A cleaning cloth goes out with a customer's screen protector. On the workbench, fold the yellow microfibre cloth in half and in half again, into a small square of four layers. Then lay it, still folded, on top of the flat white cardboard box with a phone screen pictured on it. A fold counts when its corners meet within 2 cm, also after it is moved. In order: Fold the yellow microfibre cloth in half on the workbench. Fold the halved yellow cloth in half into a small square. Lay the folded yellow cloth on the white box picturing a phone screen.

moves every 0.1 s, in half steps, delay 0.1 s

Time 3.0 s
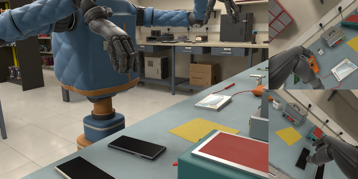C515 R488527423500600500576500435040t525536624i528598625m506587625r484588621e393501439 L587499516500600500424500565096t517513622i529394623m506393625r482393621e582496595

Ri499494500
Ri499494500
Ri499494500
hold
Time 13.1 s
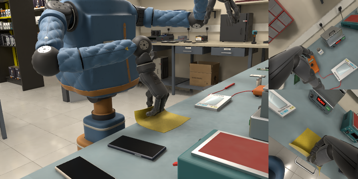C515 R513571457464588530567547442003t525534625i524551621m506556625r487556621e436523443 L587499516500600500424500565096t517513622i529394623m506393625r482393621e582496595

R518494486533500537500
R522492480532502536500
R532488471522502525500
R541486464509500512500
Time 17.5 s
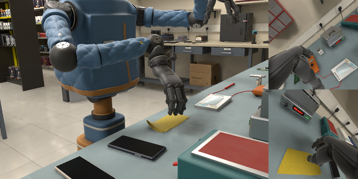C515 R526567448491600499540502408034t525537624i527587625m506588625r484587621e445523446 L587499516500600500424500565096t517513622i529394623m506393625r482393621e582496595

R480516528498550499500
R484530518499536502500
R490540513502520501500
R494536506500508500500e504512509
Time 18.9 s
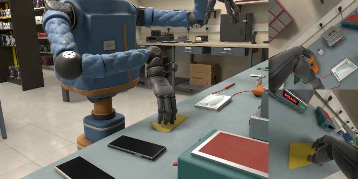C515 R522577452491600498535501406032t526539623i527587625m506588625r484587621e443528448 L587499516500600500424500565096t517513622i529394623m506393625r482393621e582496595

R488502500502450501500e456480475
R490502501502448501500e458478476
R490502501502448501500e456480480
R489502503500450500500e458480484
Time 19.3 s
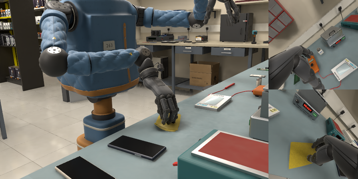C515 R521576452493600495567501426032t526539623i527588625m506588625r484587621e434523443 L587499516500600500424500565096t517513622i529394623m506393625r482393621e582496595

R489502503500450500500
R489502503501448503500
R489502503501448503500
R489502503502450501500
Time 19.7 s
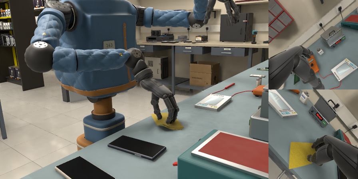C515 R519576452494600492590502456032t526539623i527588624m506588625r484587621e425519440 L587499516500600500424500565096t517513622i529394623m506393625r482393621e582496595

R490502505502450501500
R490502505500450500500
R490502505500450500500
R491502504499450502500
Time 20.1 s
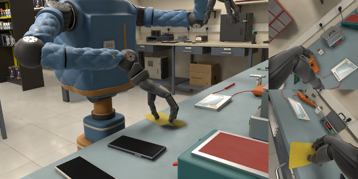C515 R518577452498600491600501492032t526539623i527588624m506588625r484587621e420515438 L587499516500600500424500565096t517513622i529394623m506393625r482393621e582496595

R490502505499462502500
R490500508502476501500e499484494
R491490506502488501500
R494478506500500500500
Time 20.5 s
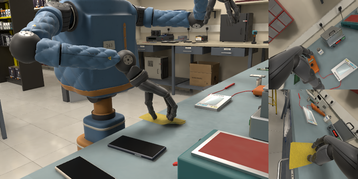C515 R516576453499600491599502512033t525538624i527588625m506588625r484587621e419511437 L587499516500600500424500565096t517513622i529394623m506393625r482393621e582496595

R492478514499526490500e480524509
R489486521501554479500e467550519
R485494524502566473500e472556523
R486492527500566469500
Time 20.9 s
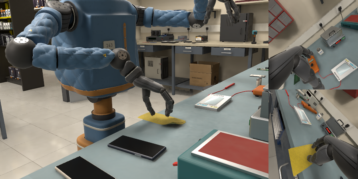C515 R514573457509599490597489478033t525538624i527587625m506588625r484587621e413519440 L587499516500600500424500565096t517513622i529394623m506393625r482393621e582496595

R481494531496562465500
R474496534489554460500
R466498536480536457500
R461502537472518457500
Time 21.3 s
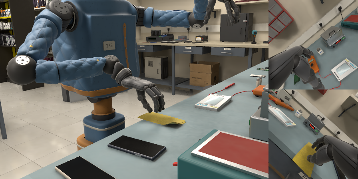C515 R510572463532592475574460446033t525538624i527587625m506588625r484587621e407534449 L587499516500600500424500565096t517513622i529394623m506393625r482393621e582496595

R458506537469510459500e460540541
R461510537466506460500e468536541
R465516534468506461500e475540544
R471536527470504465500e488542542
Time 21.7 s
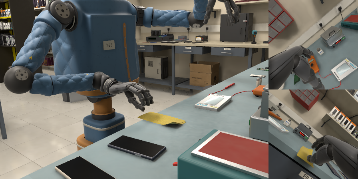C515 R502573470555569453553428455033t525538624i527587625m506588625r484587621e399542458 L587499516500600500424500565096t517513622i529394623m506393625r482393621e582496595

R483552516472502469500e505538538
R502544501479500477500
R516528489487500487500
R524510480
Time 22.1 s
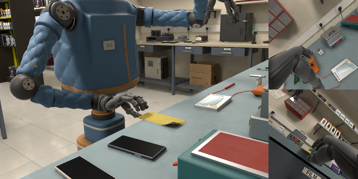C515 R502582470565550443538413467034t525538624i527587625m506588625r484587621e402549464 L587499516500600500424500565096t517513622i529394623m506393625r482393621e582496595

R525496478
R518478486
R509468494
R501476498
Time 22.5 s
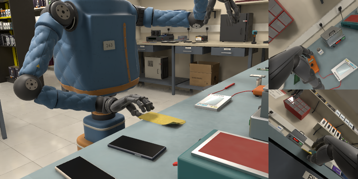C515 R506579466565550443538413467034t525538624i527587625m506588625r484587621e403548463 L587499516500600500424500565096t517513622i529394623m506393625r482393621e582496595

R500490500
hold
hold
hold
hold
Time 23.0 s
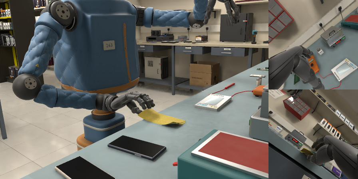C515 R506578466565550443538413467034t525538624i527587625m506588625r484587621e403548462 L587499516500600500424500565096t517513622i529394623m506393625r482393621e582496595

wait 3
R488508511
R478514520503500502500
R476490520513500513500
R482462514520500524500
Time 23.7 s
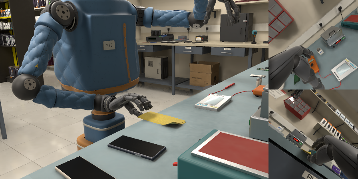C515 R503579469563555445542417463034t525538624i527587625m506588625r484587621e400547463 L587499516500600500424500565096t517513622i529394623m506393625r482393621e582496595

R503448495527500533500e487474475
R524444473530500535500e501480479
R540454454529498532500e521480473
R553474437526498530500e545474462
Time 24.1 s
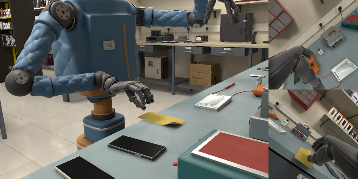C515 R507569464546579460560439448034t525538624i527587625m506588625r484587621e401542458 L587499516500600500424500565096t517513622i529394623m506393625r482393621e582496595

R564484424524500526500e560470457
R566486421524500526500e567466459
R563488421524500526500e569466465
R561490425523500524500e570466470
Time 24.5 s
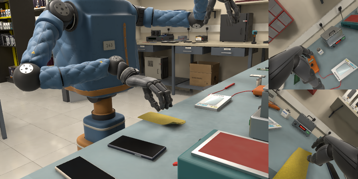C515 R521567447527593476571463439034t525538624i527587625m506588625r484587621e415535449 L587499516500600500424500565096t517513622i529394623m506393625r482393621e582496595

R547504440516500517500
R525520459507500507500
R507526474
R494520482
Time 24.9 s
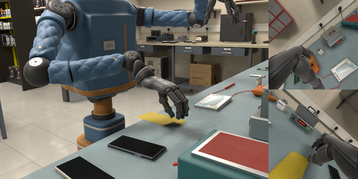C515 R528571436520597483573474437034t525538624i527587625m506588625r484587621e422533447 L587499516500600500424500565096t517513622i529394623m506393625r482393621e582496595

R491516488
R492516490
R494518491
R496518495
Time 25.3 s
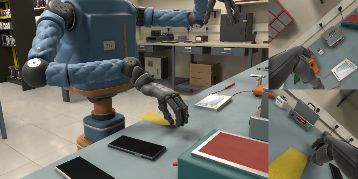C515 R526575433520596483573474437034t525538624i527587625m506588625r484587621e420533447 L587499516500600500424500565096t517513622i529394623m506393625r482393621e582496595

R497492501
R499454506
R499448506
R497474505
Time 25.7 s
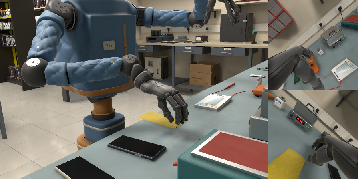C515 R526569434520596483573473437034t525538624i527587625m506588625r484587621e420532446 L587499516500600500424500565096t517513622i529394623m506393625r482393621e582496595

hold
hold
R496498507498500499500
R474500538489500488500e471510508
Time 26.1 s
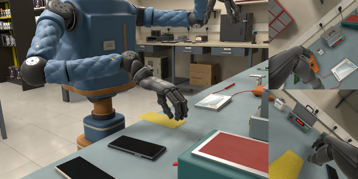C515 R526569434520596482573473437034t525538624i527587625m506588625r484587621e420532446 L587499516500600500424500565096t517513622i529394623m506393625r482393621e582496595

R450504570479500477500
R437504586475500473500
R438504589476500471500
R439506587476500471500e442536544 L499498502
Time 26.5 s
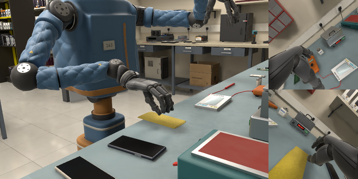C515 R514569450538586466565449444034t525538624i527587625m506588625r484587621e406539453 L587499516500600500424500565096t517513622i529394623m506393625r482393621e582496595

R439506587476500471500e448534546
R440508585474500470500e452536550
R445514581474500470500e460534553
R460534557477500472500
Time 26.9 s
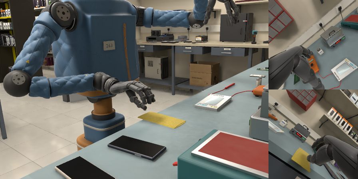C515 R502571468556567451551426456034t525538624i527587625m506588625r484587621e395546464 L587499516500600500424500565096t517513622i529394623m506393625r482393621e582496595

R479556530478500475500
R497558508481500481500
R511544493487498487500
R523522481495500492500
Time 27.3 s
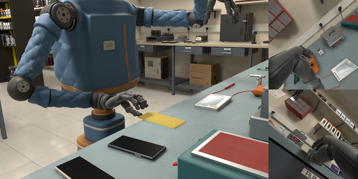C515 R502582470565551443539414467034t525538624i527587625m506588625r484587621e395552471 L587499516500600500424500565096t517513622i529394623m506393625r482393621e582496595

R528502477499500497500
R520480482
R512466489
R505474496
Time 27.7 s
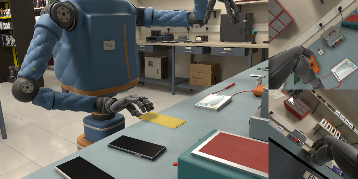C515 R506579466566550443538413468034t525538624i527587625m506588625r484587621e398552469 L587499516500600500424500565096t517513622i529394623m506393625r482393621e582496595

hold
R497496501
hold
Ri499492500m500493500r501492500
R499498502i499488501m500489501r501488501
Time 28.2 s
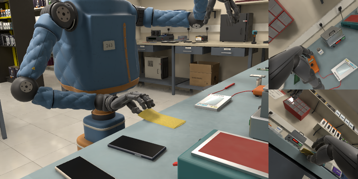C515 R507578466566550443538413468032t525538624i527586625m506586625r484586621e398551469 L587499516500600500424500565096t517513622i529394623m506393625r482393621e582496595

Ri499488501m500492503r501491502
Ri499489500m500492502r501492502
Ri499488499m500490501r501490501
Ri499488499m500488500r501489500
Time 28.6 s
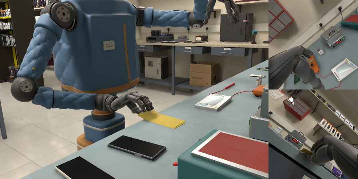C515 R507578466566550443538413468018t525538624i526570625m506574627r485573623e398551469 L587499516500600500424500565096t517513622i529394623m506393625r482393621e582496595

Ri499488498m500488499r501488499
Ri499488498m500488498r501488498
Ri499488497m500490497
Ri499489497
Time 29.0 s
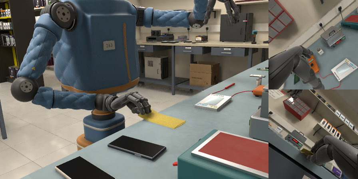C515 R507578466566550443538413468004t525537624i524556623m506559625r486559621e398551469 L587499516500600500424500565096t517513622i529394623m506393625r482393621e582496595

Rm500497499
hold
hold
hold
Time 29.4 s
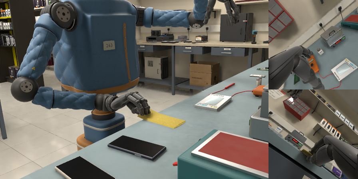C515 R507578466566550443538413468004t525534625i524553622m506556624r487557621e398551469 L587499516500600500424500565096t517513622i529394623m506393625r482393621e582496595

R506462490510502511500e502484478
R515426479519502523500e504470460
R521422478524500529500e513468456
R524434480529500532500e529470457
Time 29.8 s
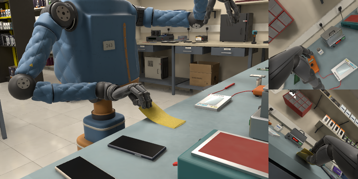C515 R509567462557565450549424457004t525534625i524552622m506556624r487557621e399547462 L587499516500600500424500565096t517513622i529394623m506393625r482393621e582496595

R524442480530500535500e545472455
R524450480532498536500e556470455
R526458481533498537500e565470460
R525464483533500537500e572468464
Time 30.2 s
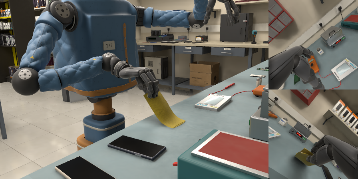C515 R515557458536588468566452442004t525534625i524552622m506556624r487557621e411540453 L587499516500600500424500565096t517513622i529394623m506393625r482393621e582496595

R518476486534500540500
R516486486534500540500
R516492489535500538500
R516496489535500538500
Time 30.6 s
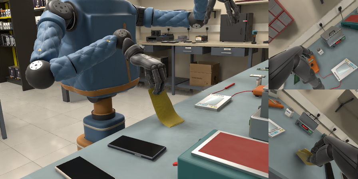C515 R518554455507599493575490435004t525534625i524552622m506556624r487557621e426534448 L587499516500600500424500565096t517513622i529394623m506393625r482393621e582496595

R515498488532500539500
R515500488532500539500
R517506487533500537500
R517514487533500537500
